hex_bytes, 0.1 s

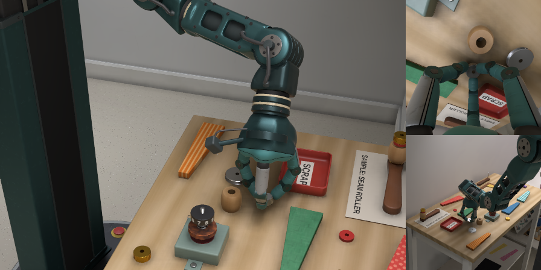R 104 683 833, 0 100 0, 22 0 98, 19, tips 0 -18 153, 12 7 151, -19 11 152. Base. Camera 707, 0 56 83, 100 0 0

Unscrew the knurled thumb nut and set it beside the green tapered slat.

800800800800800800D978007EE7FD81480D7FE7F680C800800800800
